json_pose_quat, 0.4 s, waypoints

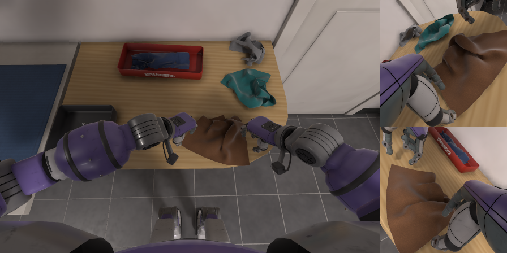R 286 -190 79, -2 1 -100, 86 51 -2, 26, tips 15 18 125, 15 75 125, 6 43 74, -10 40 66. L 311 15 54, -2 -2 -100, -72 69 1, 26, tips 15 -18 124, 15 -75 125, 7 -43 74, -10 -40 66. Base. Head 0 66. Camera 89 0 639, 41 0 -91, 0 -100 0
{"right": {"position": [0.286, -0.190, 0.079], "rotation": [0.014, -0.494, -0.869, 0.001], "gripper": 0.026, "thumb": [0.015, 0.018, 0.125], "index": [0.015, 0.075, 0.125], "middle": [0.006, 0.043, 0.074], "ring": [-0.010, 0.040, 0.066]}, "left": {"position": [0.311, 0.015, 0.054], "rotation": [0.013, 0.393, -0.919, 0.003], "gripper": 0.026, "thumb": [0.015, -0.018, 0.124], "index": [0.015, -0.075, 0.125], "middle": [0.007, -0.043, 0.074], "ring": [-0.010, -0.040, 0.066]}, "base": [0.000, 0.000, 0.000], "head": [-0.001, 1.153]}

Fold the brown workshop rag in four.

{"right": {"position": [0.286, -0.185, 0.078], "rotation": [0.004, -0.454, -0.891, 0.008], "middle": [0.006, 0.043, 0.075], "ring": [-0.010, 0.040, 0.067]}, "left": {"position": [0.314, 0.010, 0.055], "rotation": [0.004, 0.333, -0.943, -0.007], "ring": [-0.010, -0.040, 0.065]}, "head": [-0.001, 1.150]}
